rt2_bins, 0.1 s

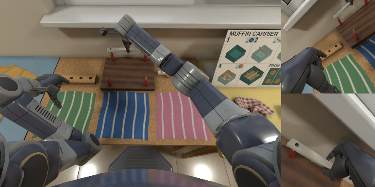R 676 70 121, 3 0 -100, 100 -1 3, 9, tips 15 30 124, 15 62 125, 6 45 63, -10 43 56, -22 42 51. L 369 326 153, 0 0 -100, -100 0 0, 72, tips 15 12 123, 15 -106 124, 6 -44 74, -10 -40 66, -21 -39 60. Base. Head 0 60. Camera 100 2 622, 50 0 -87, 0 -100 0

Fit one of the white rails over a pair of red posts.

0 128 128 128 128 128 128 255 128 128 128 128 128 128 128 128 128 128 128 128 128 128 128 128 128 128 128 128 128 62 128 128 128 128 128 128 128 128 128 128 128 128 128 128 128 128 128 128 128 128
